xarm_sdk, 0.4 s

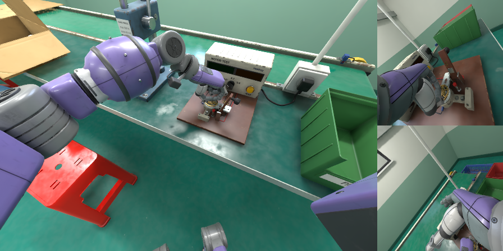R 476 -258 428, 91 8 -40, -7 -93 -35, 96, tips 15 -12 123, 21 106 124, 4 106 125, -13 107 122. L 508 -214 37, 0 -15 -99, 18 97 -15, 0, tips 18 -43 100, 19 -55 103, 6 -44 69, -10 -40 61. Camera 200 -23 371, 57 -19 -80, -32 -95 0
right.set_servo_cartesian([476.4, -258.1, 427.7, -138.6, -58.0, -41.1])
right.set_gripper_position(850)
right.move_thumb(14.9, -12.0, 123.1)
right.move_index(21.1, 105.6, 124.2)
right.move_middle(3.9, 106.3, 125.3)
right.move_ring(-12.6, 106.7, 121.6)
left.set_servo_cartesian([508.5, -213.5, 36.8, -171.5, 1.4, 169.5])
left.set_gripper_position(0)
left.move_thumb(17.5, -42.9, 100.3)
left.move_index(19.5, -54.6, 103.1)
left.move_middle(6.4, -43.6, 68.7)
left.move_ring(-10.0, -40.3, 60.7)

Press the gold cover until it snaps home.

right.set_servo_cartesian([478.3, -259.1, 427.0, -138.7, -57.9, -41.0])
left.set_servo_cartesian([509.2, -210.8, 39.6, -172.2, 1.2, 169.4])
left.move_thumb(18.0, -40.0, 105.2)
left.move_index(19.0, -54.1, 106.3)
left.move_middle(6.4, -43.6, 65.7)
left.move_ring(-10.0, -41.3, 57.7)
